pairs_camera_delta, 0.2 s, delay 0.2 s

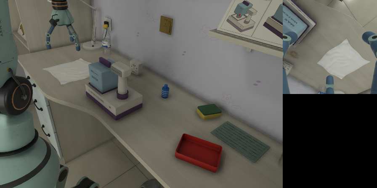R -337 -225 904, -4 83 55, -84 -33 43, 130, tips 0 -73 147, 63 36 147, -63 36 147. Base. Camera 587, 4 -83 -55

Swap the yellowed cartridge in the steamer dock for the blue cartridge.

position x=+48 y=+0 z=-2 rotation rx=-1.1 ry=+24.1 rz=+16.1 grip=-29 thumb thumb_x=+0 thumb_y=+10 thumb_z=-1 index index_x=-16 index_y=-9 index_z=-1 middle middle_x=+16 middle_y=-9 middle_z=-1 | base forward=+0 left=+0 turn_left=+0.0
